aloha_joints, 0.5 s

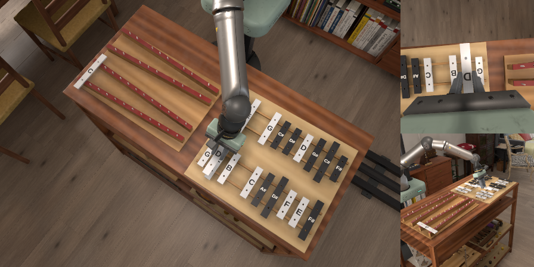R joints -26 49 15 69 -30 49 49, 652 366 956, 34 2 -94, 4 -100 0, 22. Torso joints 521. Base. Camera 900 503 1942, -26 -21 -94, -59 81 -2
[-0.448, 0.857, 0.267, 1.204, -0.517, 0.853, 0.851, 0.20, 0.521, 0.000, 0.000, 0.000]

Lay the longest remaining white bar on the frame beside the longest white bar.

[-0.237, 0.704, 0.273, 1.490, -0.481, 0.695, 0.718, 0.12, 0.521, 0.000, 0.000, 0.000]
